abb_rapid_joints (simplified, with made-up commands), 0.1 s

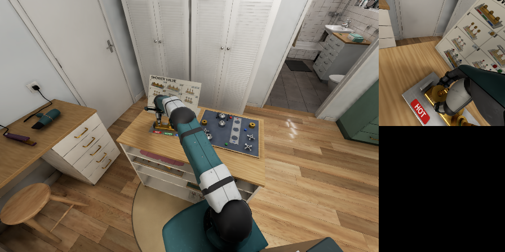R joints -4 67 51 39 26, 768 82 60, -19 25 -95, 92 -28 -26, 32, tips 7 23 123, 24 70 125, 7 70 124. Torso joints 659. Base. Head -21 46. Camera -11 143 775, 66 -25 -71, -37 -93 -1
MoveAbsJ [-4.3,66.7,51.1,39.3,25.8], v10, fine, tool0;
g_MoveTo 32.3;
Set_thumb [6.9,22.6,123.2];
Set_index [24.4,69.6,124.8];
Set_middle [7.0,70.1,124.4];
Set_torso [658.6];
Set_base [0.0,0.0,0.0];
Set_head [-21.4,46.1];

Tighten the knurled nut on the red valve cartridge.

MoveAbsJ [-3.9,64.6,56.2,34.4,35.3], v300, fine, tool0;
g_MoveTo 16.8;
Set_thumb [22.9,44.6,118.2];
Set_index [22.8,61.9,122.9];
Set_middle [6.3,60.3,121.4];
